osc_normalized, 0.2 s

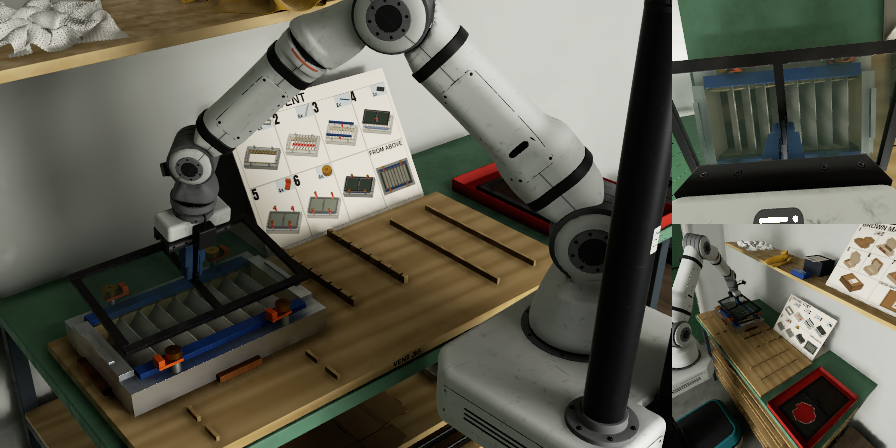R 577 324 149, 22 -2 -98, -6 -100 0, 7. Camera -490 947 886, 66 -58 -48, -66 -75 -1

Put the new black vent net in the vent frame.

[-0.006, -0.001, -0.097, 0.005, -0.012, -0.013, 1.00]
